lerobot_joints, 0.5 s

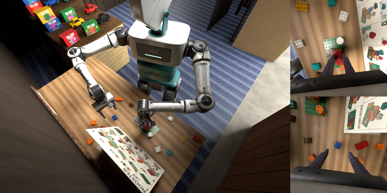R joints 81 48 -91 105 82 -84 -6, 447 -220 83, 0 0 -100, 89 -45 0, 84. L joints 76 20 -88 93 77 -87 136, 443 44 61, 0 0 -100, 89 -45 0, 30. Torso joints 385. Base. Camera 749 195 938, -50 -22 -84, -34 94 -4
{"right_j1.pos": 81.0, "right_j2.pos": 48.4, "right_j3.pos": -91.0, "right_j4.pos": 104.9, "right_j5.pos": 82.4, "right_j6.pos": -84.1, "right_j7.pos": -5.9, "right_grip.pos": 65, "left_j1.pos": 75.7, "left_j2.pos": 19.7, "left_j3.pos": -88.2, "left_j4.pos": 92.9, "left_j5.pos": 76.7, "left_j6.pos": -87.5, "left_j7.pos": 136.4, "left_grip.pos": 24, "t1.pos": 385.2, "forward.pos": 0.0, "left.pos": 0.0, "turn_left.pos": 0.0}

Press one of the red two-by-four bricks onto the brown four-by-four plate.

{"right_j1.pos": 81.0, "right_j2.pos": 48.2, "right_j3.pos": -91.0, "right_j4.pos": 104.6, "right_j5.pos": 82.4, "right_j6.pos": -84.1, "right_j7.pos": -6.1, "right_grip.pos": 65, "left_j1.pos": 74.1, "left_j2.pos": 19.8, "left_j3.pos": -88.9, "left_j4.pos": 92.2, "left_j5.pos": 75.2, "left_j6.pos": -86.1, "left_j7.pos": 135.8, "left_grip.pos": 16, "t1.pos": 385.1, "forward.pos": 0.0, "left.pos": 0.0, "turn_left.pos": 0.0}
